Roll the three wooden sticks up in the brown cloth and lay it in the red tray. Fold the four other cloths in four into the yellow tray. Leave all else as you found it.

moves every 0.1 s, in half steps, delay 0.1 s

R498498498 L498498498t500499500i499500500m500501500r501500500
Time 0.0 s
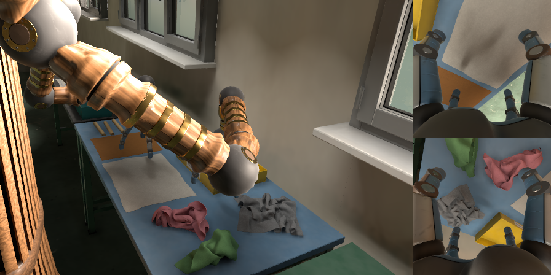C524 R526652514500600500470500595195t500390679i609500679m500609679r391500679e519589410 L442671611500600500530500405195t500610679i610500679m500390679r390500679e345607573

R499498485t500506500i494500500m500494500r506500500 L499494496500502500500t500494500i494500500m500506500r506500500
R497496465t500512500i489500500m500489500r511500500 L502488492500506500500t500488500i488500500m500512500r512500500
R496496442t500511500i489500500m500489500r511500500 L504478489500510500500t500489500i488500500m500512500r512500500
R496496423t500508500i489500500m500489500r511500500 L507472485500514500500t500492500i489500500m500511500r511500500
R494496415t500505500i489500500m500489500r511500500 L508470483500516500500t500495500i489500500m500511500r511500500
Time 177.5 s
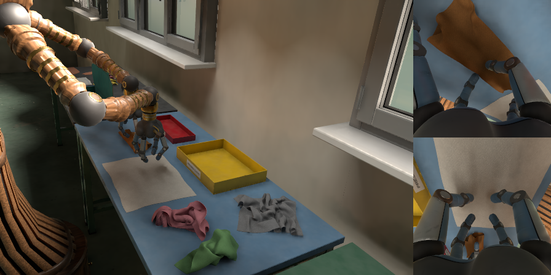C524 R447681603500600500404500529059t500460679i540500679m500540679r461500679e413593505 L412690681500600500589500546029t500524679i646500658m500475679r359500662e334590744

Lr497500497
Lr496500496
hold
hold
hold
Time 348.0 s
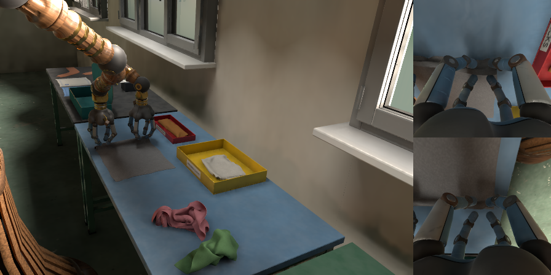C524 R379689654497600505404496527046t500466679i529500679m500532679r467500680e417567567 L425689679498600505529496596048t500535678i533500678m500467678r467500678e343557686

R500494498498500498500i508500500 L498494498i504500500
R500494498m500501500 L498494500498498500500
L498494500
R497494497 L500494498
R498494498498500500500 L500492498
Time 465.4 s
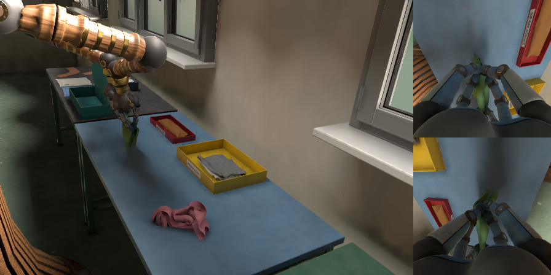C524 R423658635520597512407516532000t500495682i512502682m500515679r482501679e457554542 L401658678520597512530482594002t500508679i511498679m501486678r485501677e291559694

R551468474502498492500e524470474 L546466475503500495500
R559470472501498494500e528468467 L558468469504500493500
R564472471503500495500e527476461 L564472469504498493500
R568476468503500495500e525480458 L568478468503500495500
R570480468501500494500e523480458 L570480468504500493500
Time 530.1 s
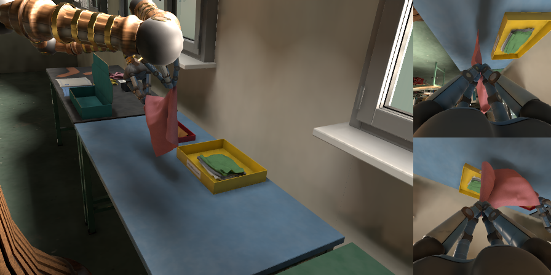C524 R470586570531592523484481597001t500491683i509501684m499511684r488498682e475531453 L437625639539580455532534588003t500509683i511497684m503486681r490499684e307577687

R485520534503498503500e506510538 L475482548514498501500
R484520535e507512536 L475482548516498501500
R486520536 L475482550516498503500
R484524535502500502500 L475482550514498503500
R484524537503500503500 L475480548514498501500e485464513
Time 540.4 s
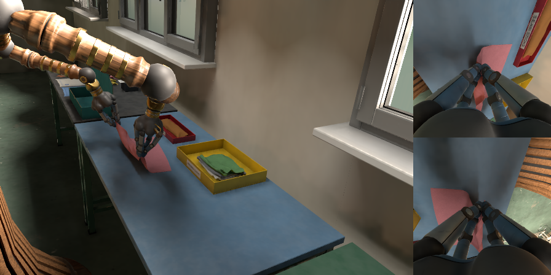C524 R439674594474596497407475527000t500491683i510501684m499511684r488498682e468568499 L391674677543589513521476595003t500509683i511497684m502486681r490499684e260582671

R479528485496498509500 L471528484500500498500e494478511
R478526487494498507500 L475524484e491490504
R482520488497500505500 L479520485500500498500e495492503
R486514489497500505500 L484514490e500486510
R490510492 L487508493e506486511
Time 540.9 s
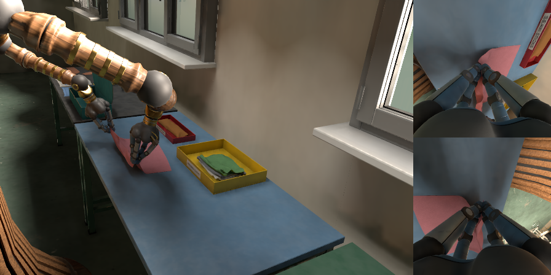C524 R433681591467594493409470528000t500491683i510501684m499511684r488498682e466573500 L384681673545588514520474594003t500509683i511497684m502486681r490499684e257577672

R495504495500500502500 L493504494e506492509
R498500498 Le505498505
L501498496500500498500e505500503
hold
L498498498
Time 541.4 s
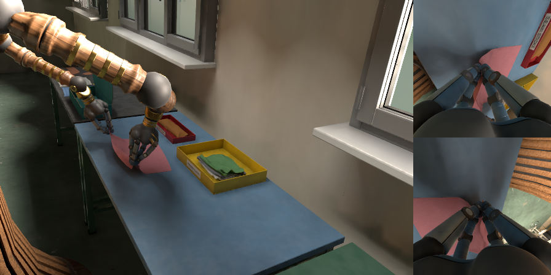C524 R432682591465594492409469528000t500491683i510501684m499511684r488498682e465574500 L383682673546588514520474594003t500509683i511497684m502486681r490499684e257575673

hold
hold
hold
hold
hold
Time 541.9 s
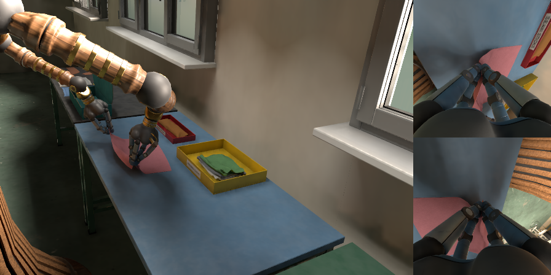C524 R432682591466594492409469528000t500491683i510501684m499511684r488498682e465574500 L383682673546588514520474594003t500509683i511497684m502486681r490499684e257575673

hold
hold
hold
hold
R495502497 L495502497502500500500
R488508497500500498500 L490506498
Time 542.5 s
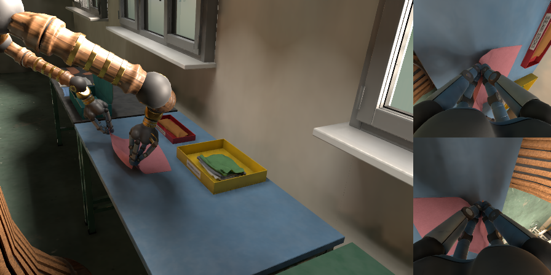C524 R432682591466594492409469528000t500491683i510501684m499511684r488498682e465574500 L383682673546588514520474594003t500509683i511497684m502486681r490499684e257575673

R482512496499500496500 L488512499502500500500
R480514498 L486516499502500502500
R480516500499500496500 L484516497502500502500
R480516498497500495500 L484514499504500501500
R480516498 L485516501
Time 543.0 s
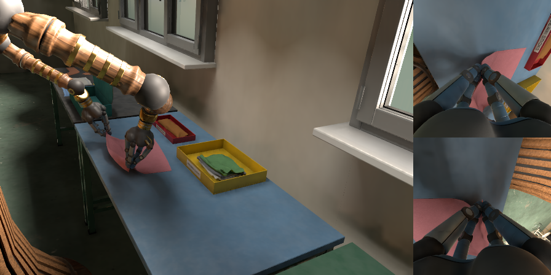C524 R427686591469595491408472528000t500491683i510501684m499511684r488498682e463576502 L379686673544588516521473594003t500509683i511497684m502486681r490499684e256576671

R480518498499500496500 L486516499502500502500e507496508
R480518498499500494500 L486516499503500503500e513490515
R480516498500500492500 L487516501505500503500e516494514
R480514498500500490500 L488516499503500505500
R480516498502500490500 L488516499503500507500
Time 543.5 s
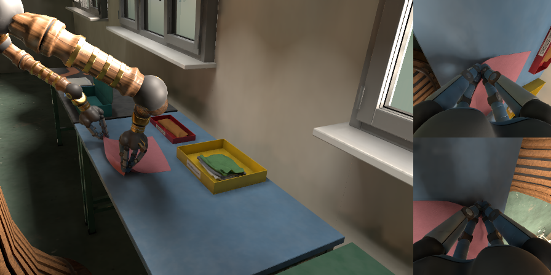C524 R422692591474596490407478529000t500491683i510501684m499511684r488498682e461578506 L376692674542589519522470593003t500509683i511497684m502486681r490499684e256576672

R480514498502500490500 L490514500505498505500
R484512499500500492500 L490512500503500505500
R488510497499500494500 L492508500502500502500
R492508498501500496500 L496504499502500502500
Re500496508 L498502498
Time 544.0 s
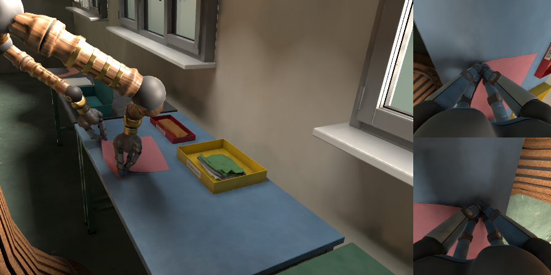C524 R418696591481598490405485529000t500491683i510501684m499511684r488498682e460580509 L373695675539590521522469592003t500509683i511497684m502486681r490499684e258577672

hold
L498498498
hold
R498498498
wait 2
R497496497500500498500t500504497i487499494m501487493r511502492 L498496498500500502500t500495498i487503493m498509494r513501494
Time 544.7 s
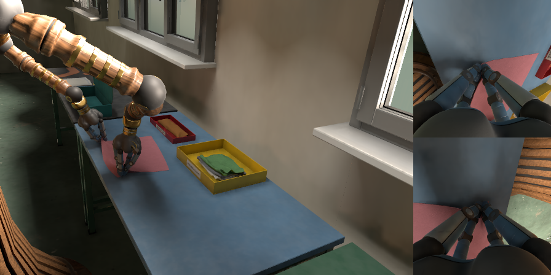C524 R418696591482598490405485529000t500491683i510501684m499511684r488498682e460579509 L373696675538590521523469592003t500509683i511497684m502486681r490499684e258577672

R497494495t500490498i508499498m501507498r491502498 L498492498499500504500t500510499i508503497m498490499r492501498
R497494495500500498500t500474497i524499498m501523498r483502496 L498490498499500504500t500527496i524503496m497477499r475501496
R495494495503500497500t500474497i527500497m501528497r473503498 L498490498499500504500t500528496i526502497m498477500r472501496
R495494495t500481499i525500500m500527499r477501500 L498492498497500503500t500522497i527501498m499481499r474500499
R497494495t500491499i514500498m500513498r486500501 L498492498497500505500t500509498i513500499m500491500r487500499
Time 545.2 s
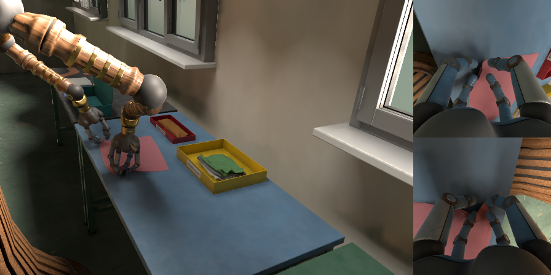C524 R417695590484598491405487528046t500466680i530500681m500531681r469500678e460578509 L372694675535591520524471593048t500535680i532500680m500466679r468500680e260575674

R497494497500500498500m500505498 L498492498497500505500i505500499
R495494497r499500500 L498492498499500504500
R495492495500500498500 L498492498499500504500
R495492495503500497500 L498490498497500505500
R495494495 L498490498497500505500
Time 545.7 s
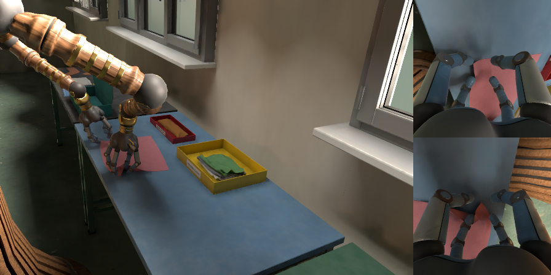C524 R416693590486599492405489529060t500460679i540500679m500540679r460500679e461578508 L372692675531593518525474593060t500540678i540500679m500461679r460500679e262572678

R495494495500500498500 L498492498497500503500
R495494495500502498500 L498492498497500503500
R495494495502500498500 L498490498499500506500
hold
R498498498500500498500
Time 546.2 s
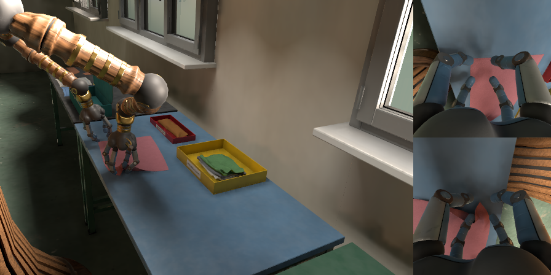C524 R415692589487599494405490528060t500460679i540500679m500540679r460500679e462577507 L372690675527595515526477594060t500540678i540500679m500461679r460500679e266569681

L498498498
hold
hold
R496500491 L504494499500500502500
R489500485500500498500 L510490500
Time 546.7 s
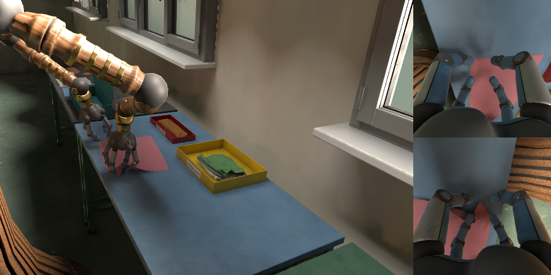C524 R415692589488599494405491529060t500460679i540500679m500540679r460500679e462577508 L372690675526595515526478594060t500540678i540500679m500461679r460500679e266568682

R485500483503500497500 L515488499498500502500
R483498484503500497500 L515486499497500503500
R485498485 L514486501e522496511
R485500483501500496500 L516486501499500504500e521500509
R485500483503500497500 L515488499e524496511
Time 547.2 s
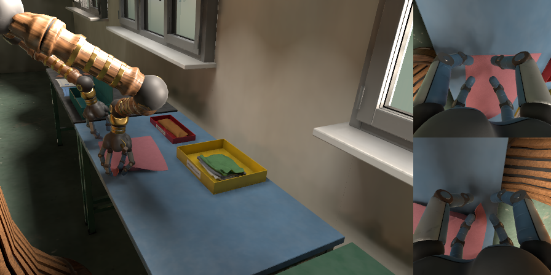C524 R412692585491599495404493529060t500460679i540500679m500540679r460500679e462578505 L376687675524596514526480594060t500540678i540500679m500461679r460500679e271567685

R485500483503500497500 L515488499497500503500e526490514
R485500483 L515486499
R485500483501500496500 L514486501499500504500
R488494487503500497500 L520488502499500504500
R493484494 L530488502499500504500
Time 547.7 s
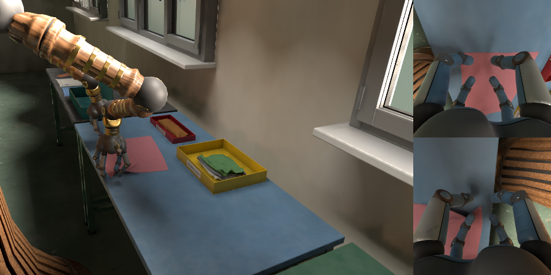C524 R408692581494600497404496528060t500460679i540500679m500540679r460500679e462579503 L380684676520597512527483595060t500540678i540500679m500461679r460500679e276565687

R497476497501500496500 L544486503497502503500
R496472499501502494500 L557482502497502505500
R494472499503502497500 L561484501496500507500
R492474498503502497500 L563484501496500507500
R492478498503502495500 L562486499498502508500
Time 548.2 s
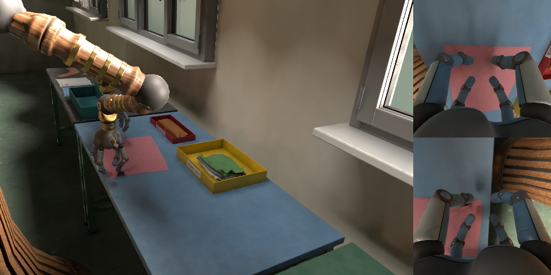C524 R407686581498600499404498530060t500460679i540500679m500540679r460500679e463577502 L394681677515598509528487595060t500540678i540500679m500461679r460500679e292563692

R492482500e503492513 L562490497499502506500
R491486506500500498500 L562492497497502505500
R486488516 L564492495497502503500
R482490529500502500500 L567494494499502504500
R479492539 L565496491499502504500
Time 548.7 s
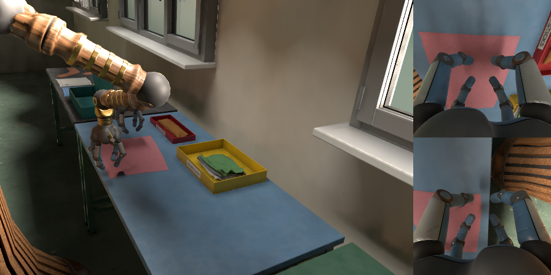C524 R404681584500600500405500530060t500460679i540500679m500540679r460500679e463575505 L412679677510599506531492595060t500540678i540500679m500461679r460500679e312563694

R475492548500502500500 L568494490499502504500
R474492554 L566494488499502504500
R474494554500502500500 L561496484499502504500
R472496555 L557496482500502502500
R472496553502502498500e474502554 L554498479500502502500
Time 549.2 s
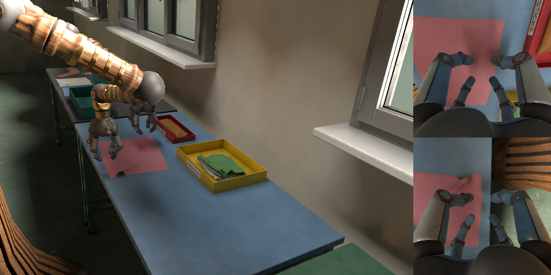C524 R397680599500600499405500532060t500460679i540500679m500540679r460500679e458578519 L431678674505600504533495594060t500540678i540500679m500461679r460500679e332564691

R475498550e475500550 L550500478499502504500
R475504550502502500500e472506547 L544504475
R473508551e468510546 L543508470498502502500
R473512551502502500500e465510548 L542514466498502502500
R473516551 L540520466500502502500
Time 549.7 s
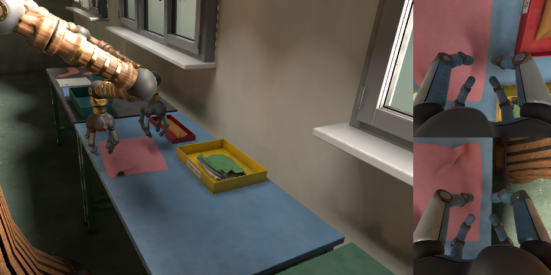C524 R390681615500600499406500534060t500460679i540500679m500540679r460500679e449580533 L444680668502600501535498594060t500540678i540500679m500461679r460500679e348566685

R473516548502502498500 L534520464500502502500
R477516542 L528518467
R481512533 L520514474500500500500
R487508522502502500500 L512510480500500500500
R494504511 L507504487500502500500
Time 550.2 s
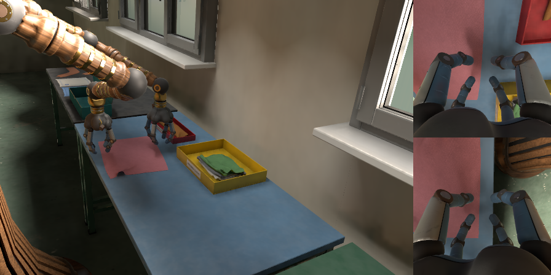C524 R384686627500600499406501535060t500460679i540500679m500540679r460500679e439582545 L452686660500600500536500593060t500540678i540500679m500461679r460500679e359570678

hold
hold
R500504498 L500504498
R498512498 L500512500e512502490
R498520498 L502518498
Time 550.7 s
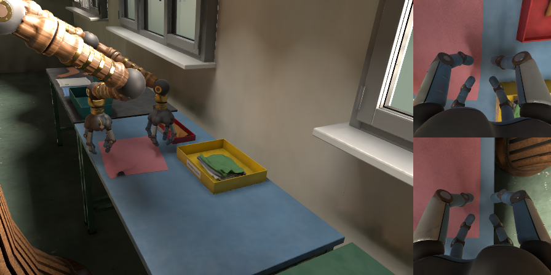C524 R383687628500600500407500536060t500460679i540500679m500540679r460500679e438583546 L453688659499600500536500593060t500540678i540500679m500461679r460500679e361571676

R498524500 L502522500
R498526498 L500526498
R498526498e491506504 L502526500
R500522498 L502522498
R500518498 L502518498
